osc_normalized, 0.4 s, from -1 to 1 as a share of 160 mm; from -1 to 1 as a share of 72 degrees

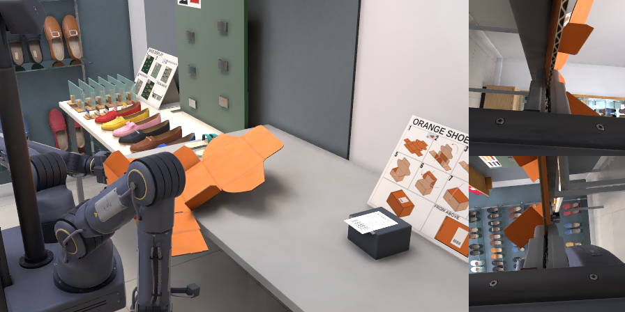R 222 -254 8, 47 88 -1, -1 -1 -100, 2. L 372 327 3, 64 -76 -1, 0 -1 100, 3. Base. Camera -227 -1323 738, 50 78 -37, 84 -54 -1

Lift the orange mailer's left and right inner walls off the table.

[0.234, -0.183, 0.009, 0.000, -0.003, 0.002, 1.00, -0.051, -0.127, 0.001, -0.002, 0.004, 0.057, 1.00, 0.000, 0.000, 0.000]
